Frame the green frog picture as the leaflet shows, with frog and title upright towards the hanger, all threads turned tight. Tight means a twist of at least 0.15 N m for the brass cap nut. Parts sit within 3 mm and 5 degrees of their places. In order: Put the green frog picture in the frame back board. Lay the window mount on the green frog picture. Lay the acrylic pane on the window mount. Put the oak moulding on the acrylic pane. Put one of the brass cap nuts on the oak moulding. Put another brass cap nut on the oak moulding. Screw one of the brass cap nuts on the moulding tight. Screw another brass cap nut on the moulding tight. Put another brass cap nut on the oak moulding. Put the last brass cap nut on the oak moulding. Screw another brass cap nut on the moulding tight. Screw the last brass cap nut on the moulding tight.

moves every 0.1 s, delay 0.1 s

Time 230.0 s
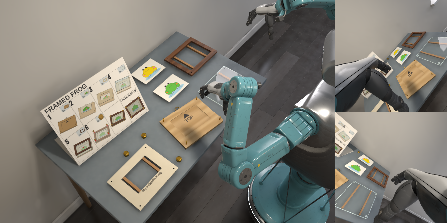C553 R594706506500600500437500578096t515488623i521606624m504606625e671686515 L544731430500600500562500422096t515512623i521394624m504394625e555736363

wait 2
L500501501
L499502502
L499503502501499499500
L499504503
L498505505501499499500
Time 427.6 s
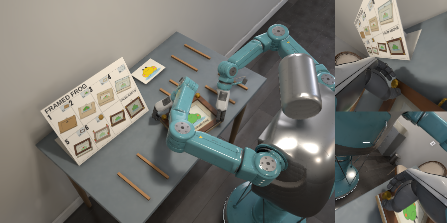C553 R561796464500600500487500401033t515523624i523571625m507571625e618738525 L494796463500600501592499539033t515477624i524429625m507429625e513735403

R500500499500464500500 L501499500500465501500
R500500500500475500500t500505500i500496500m500496500 L500499500500476500500t500494500i500504500m500506500
R499502500500488500500t500499500i500496500m500496500 L500502500500489500500t499500500i500504500m500505500
R499502500i500496500m500496500 Lt500501500i500504501
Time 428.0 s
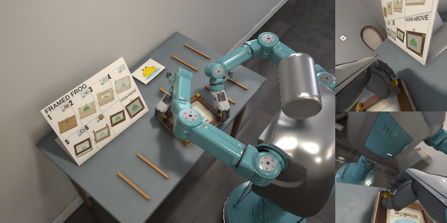C553 R561796464500600499533499406025t515526624i523566625m507566625e610741520 L494796464500600500566500575023t515473625i524434625m507436626e518737412

Rt500501499i500501500m500501500 Lt500497499i500499500m500501499
Rt500507499i500499500m499500500 Lt501490498i499502499m499503498
Rt501513498i500497499m499497499 Lt501484496i499505498m499506498
Rt501517496i499494498m500494498 Lt502482495i499507498m499507497
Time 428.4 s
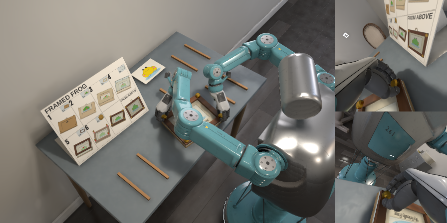C553 R561796464500600500533500406021t515528624i523564625m506565625e610741520 L494796464500600500566500575018t515471624i523437625m506438625e518737412

Rm500495498 Li499505499
Rt501515496i499494499m500496499 Lt502485496
Rt502514496 Lm500506498
R501500498500504500500i499493498 L499499499500503500500t502486496i500504499
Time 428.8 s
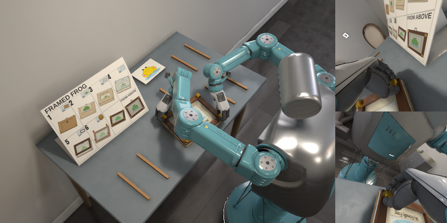C553 R561796464500600500533500406018t515530624i523563625m506562624e610741520 L494796464500600500566500575017t515470624i523438625m506438624e518737412

R501500498500515500500 L499500499500514500500t501487496i500503499m500505498
R501500499500526500500 L499500499500526500500t501488497
R500500499500536500500e526490516 L499499499500536500500t500489497i499502499e485488474
R500499499500543500500 L499499499500543500500t500490497
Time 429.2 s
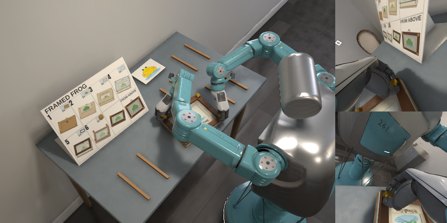C553 R561796464500600500498500400018t514530624i523563625m506561624e618739525 L494796464500600500587500548017t516470624i523438625m506438624e513734405

R500499499500545500500 L499500499500545500500m501504499
R500500499500543500500e521471507 L498500499500543500500t499489497e487492464
R500500499500537500500e512461499 L498499499500538500500t499487496i500504499m500505498
R500499499500532501500 L499499499500533500500
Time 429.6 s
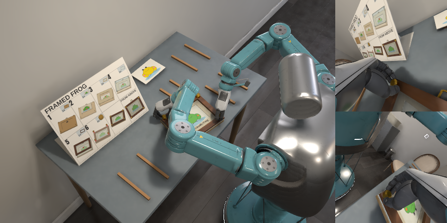C553 R561796464500600501440501420017t514530624i523563625m506562624e626727528 L495796464500600500599500488017t516470624i523437624m506439625e508731390

R500500499500530500500e503476495 L499500499500531500500
R500500498499530500500e503501502 L498499499500531500500i499503499
R500500498499531500500t505515496e501520506 L498499499500532500500
R500500500500535500500 L499500500500535500500
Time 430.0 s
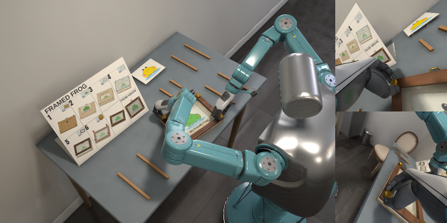C553 R561796464500600500414500449017t513530624i523563625m506562624e628725528 L495796464500600500587500450017t516470624i523437624m506439624e505731379

R499499500501540500500 L499500500500540500500
R499499499500542500500 L499500499500542499500e498502478
R499499500500541501500 L499500499500540499500t498487496i500504499
R499499500501539500500 L499500500501538500500t498486496i499505499m500506498
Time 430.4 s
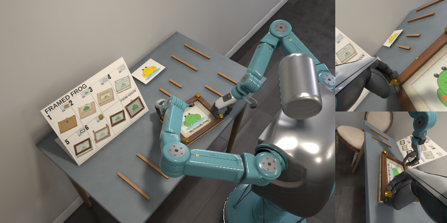C553 R561796464500600499400500505017t515531624i523563625m506563624e619729525 L495796463500600499545499411017t516469624i523437624m506438625e504732370

R499499500501538500500t503513496m500495498 L499500500501538500500
R499500500501538500500e467500475 L498499500501538500500i499505499
R499500501501539500500e468495471 L499500500500540500500e499526511
R499499501501542499500 L499500500500543500500t497488497
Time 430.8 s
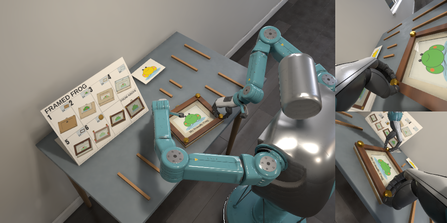C553 R561796464499600499418500558017t515531624i523563625m506562624e605730514 L494796463500600499491499400017t516469624i523437625m506438625e503740371

R499499501501541499500e474496471 L499500501501541499500
R499499501501535499500t502513496e480490474 L500500501501535499500t498491498i499504499m500506498
R499498500501523500500t501506498i500497499m500498499e488488481 L500499500501523500500t499495498i500502499m500502499
Rt501500500i500501500m500501500 L500499501t501500500i500499500m500499500
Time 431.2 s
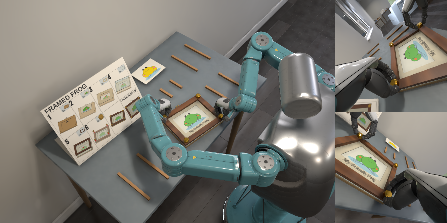C553 R561796464500600500460500592017t515530624i523563625m506562624e597727504 L494796463501600500440501420017t515470624i523437625m506438625e505745382

R500498501500495500500t501499500 L500498501500495501500t501500500m500499500
R500498501500482499500t501499500i500502500m500502500 L500499501499481501500t500501500i500498500m500498500
R500499501500470499500t500499500i500503500m500502500 L499499500500469500500t500501499i500497500m500498500
R500500500500461500500t500498500i500504500m500503500e523491523 L500500500500461500500t500502499i500496500m500497500e497485471
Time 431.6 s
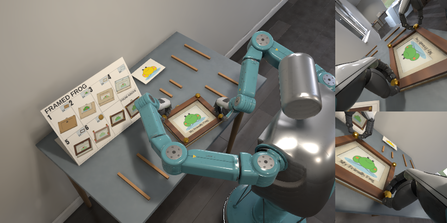C553 R561796464500600500447500585022t516528624i524565625m506564624e601725508 L494796464500600499453499412022t515472625i524435625m506436625e504744376

R500500500500459500500t499495500i500505501m500505501 L500500500500459500500t500506500i500494500m500494500
R501499501500460500500t499494500m500505501 L501499500501461500500i500496500m500494500
R500500501500462500500t499496500e531498525 L500499500501462500500
R500500500500463500500t500499500i500501500m500502500 L501500500500462499500e501491499
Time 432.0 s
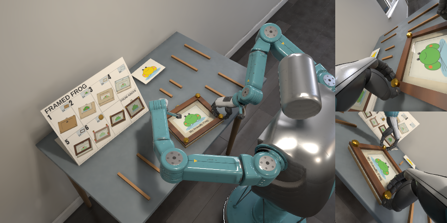C553 R561796464500600500406500533033t515522624i524570626m506570625e613723519 L494796463500600500517500402033t515477624i524429625m506429625e504735369

R500500500500463500500 L500500500500462499500
R500500501499461500500 L499500500501460500500
R500501501499459499500e525493512 L499499501501458501500
R500500501499463500500e515484502 L500499501500462501500
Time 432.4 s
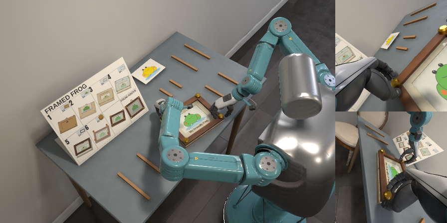C553 R561796464501600500403501475034t515522624i524571625m506571625e625721525 L494796463500600500569500428034t515478624i524429625m506429625e504734373

R500499500499469500500e506478495 L500499500500468500500e501498515
R500499500500473500500 L500500500500472500500
R498500501500474500500 L500501501500474500500
R498500501500474500500e502522510 L500500501500474501500
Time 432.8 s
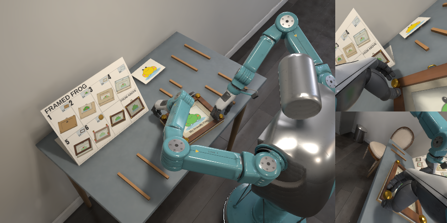C553 R561796464501600500420501440034t515522624i524571625m506571625e626715524 L494796463500600500592500460034t515478624i524429625m506429625e505734383

R500500500500473500500e501544515 L500500500499473500500
R501501500500471500500 L500500500499471500500e508497527
R500501500500465500500e490539503 L500500500500466500500
R500500500500458500500 L500500500500460500500e513502535
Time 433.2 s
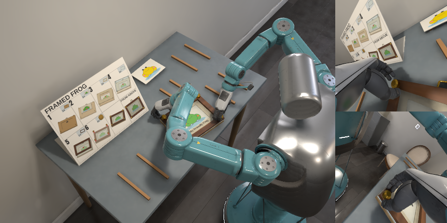C553 R561796464500600501451501413034t515522624i524571625m506571625e624732528 L494796463500600500600500502034t515478624i524429625m506429625e509734394

R500500500499455500500 L500501501500456500500
R500500500500457500500t500503500i500496500m500497500 L500500500500457500500t500496500i500502500m500503500e518500536
R500500499500463500500t500505500i500495500m500495500 L501500500500463500500t500494500i500504500m500505500
R500500499500471501500t500505500i500495500e479503485 L500499500500472501500
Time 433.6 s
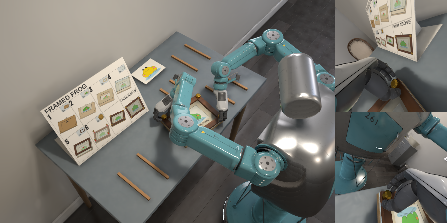C553 R561795464501600499519499402028t515525624i524568626m506568625e613741522 L494796463500600501575499566028t515475624i524431625m506431625e516735409

R500502500501484501500t500504500i500495500m500495500 L500501500499485500500t500496500i500504500m500505500
R500502500501495500500t500504500m500496500 L500501500t500499500i500504500m500504500
R500501500t500501500i500499500m500499500 L500501500t500501500
R500500500500503500500t500506499i500497499m500498499 L500501500500503501500t500498499i500499500m500500499
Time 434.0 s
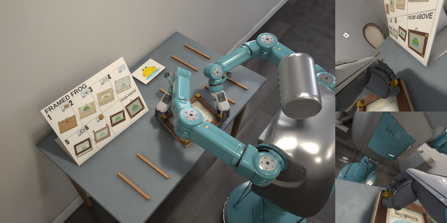C553 R561796464500600500533500406020t515528624i524564626m506564625e610741520 L494796463500600500565500576022t515472624i524435625m506436625e518737412

R500500500500514500500t501510497i499495498m500496498 L500500500500514501500t500492498i500501500m500502499
R500500500500525500500t501507498i499496499m500498499 L499499500500525500500t501486497i499504499m500506498
R500500500501535500500t501508498m500498499e525490516 L499500500500535500500t501484496i499506498m500507498e486487474
R500500500500542500500i499496499m500497499 L499500499500542500500
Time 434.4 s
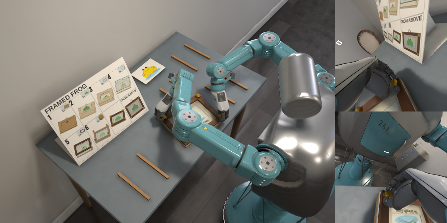C553 R561796464500600500507500400018t515530624i523563625m506563625e617739525 L494796464500600500583500556018t516470624i523437625m506437625e514734405

R500500500500544500500t502509498i499495499e527478513 L499500499500544500500m500507498
R499500500500543500500t502510497i499494498m500496498 L499500499500543499500
R499500500500537500500t502511497i499493498m500495498e513464500 L499499499500537499500
R500500500499531500500t502512497 L499499500500531500500
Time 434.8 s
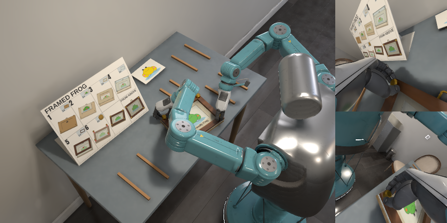C553 R561796464500600501446501416018t515530624i523563625m506563624e626727528 L495796463500600500600500496017t517470624i523437624m506438625e508731391

R500499500499528500500t502513497i499492498m500494499e501461489 L499500500500529500500e494496475
R500500500500527500500 L498500500500528500500t498486495m500507497
R500500500500527500500 L498500500501527500500
R500500500499528500500t502509497i499495498m499496498 L499500500501527500500
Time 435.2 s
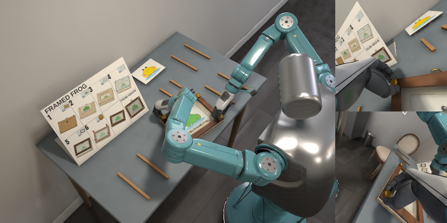C553 R561796464500600501417501445017t514531624i524563625m507563625e626716524 L495796463500600500589500455017t517470624i523437624m506438625e505730380

R500500500500532500500t503508498 L499500500500532499500
R499500500500539500500t503506499i500496499m500498499e485513497 L499500500500539499500e498501477
R499499500500542500500i500495499m500497499 L499500499500542499500
R499499500500540500500t502509498i499494499m500496499 L499500499500540500500
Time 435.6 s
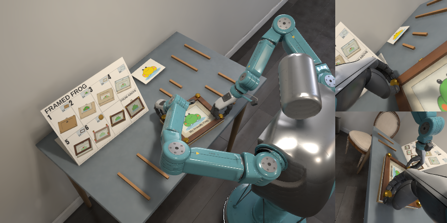C553 R561796464501600500400501501018t515530624i524563625m506563625e621721523 L495796463500600499549499413017t516469624i523437624m506437625e504731371

R499500500500538500500t502508498i499495499m500497499e470503481 L499500500501538500500
R500500500501538500500t502507498i499496499 L499500500501537500500
R500500500501538500500t502505498i499497499m500499499 L498500501500537500500e498523505
R500500500501541500500t502504499 L499500501500540499500
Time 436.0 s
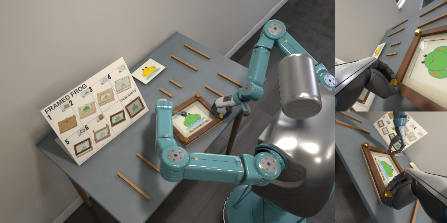C553 R561796464500600499412500548018t515530624i524563626m506563625e608722514 L494796463500600500502500400017t516469623i523437624m506437625e503738370

R499500500500543499500t502505499e471505472 L499499501500543499500
R500500500500539499500t502508498i500496499m500497499 L499499501501539499500
R500499500501533500500t502511497i500495499m500496499 L500500501501532500500
R500499500501521499500 L500499501500520500500
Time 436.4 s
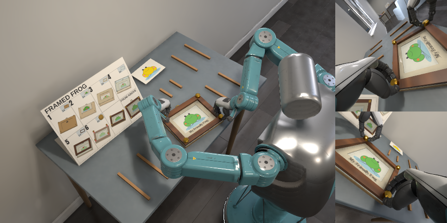C553 R561796464499600499453500588018t515529624i524562625m506562625e598725504 L494796463500600500447500415017t516469623i523437624m506437625e504745380

Rt502510498i499496499m500497499 L500499501500508500500
hold
Rt503507498i499497499m500498499
Rt502504499i500498499m500499500 Lt498488497i500504499m500506497
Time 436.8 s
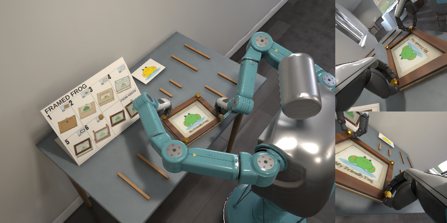C553 R561796464500600500464500593018t515529624i524562626m506562625e597725503 L494796463500600501437501423017t516469623i523437624m506437625e505745382

Rt501502500i500499500 Lt499495499i500502500m500503499
R500499500500499500500t499500500i500500501m500500499 L500498500499499500500t500501500i500499500m500499500
R500499500500490500500t500499500i500501500m500501500 L500498500499490500500
R500499500500479500500t500499500i500502500m500502500 L500499500500478500500t500501500i500498500m500498500
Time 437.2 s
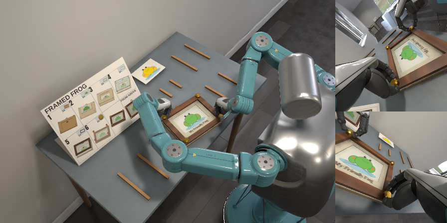C553 R561796464500600500462500593020t515528625i524563626m506563625e597725504 L494796464500600500439500421020t516471624i524436625m506436625e505745381

R500499500500468500500t500498499i500503499m500503500e518490519 L500500500500467500500t500501500i500497500m500498500
R500500500500460500500t500496500i500505500m500505500 L500500500500460500500t500504500i500495500m500495500
R501500500500459500500t500494500i500507500m500506500 L500500500500459500500t500505500i500495500m500494500e499480479
R501500501499461500500t500496500e531497527 L501500500501461500500i500497501
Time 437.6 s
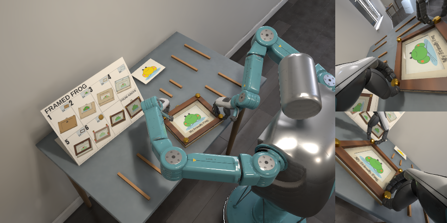C553 R561796464500600500422500562028t515525624i524567626m506567625e607722513 L494796464500600499485499401027t516474624i524432624m506432625e503739370

R500500501499463500500t500499500 L501500500501463500500t499503500
R500500500500463500500 L501500499500463500500e501493499
R500500500500462500500m500501500 L500500500500462500500
R500500500499460500500e528494514 L499500501501459500500i500499500
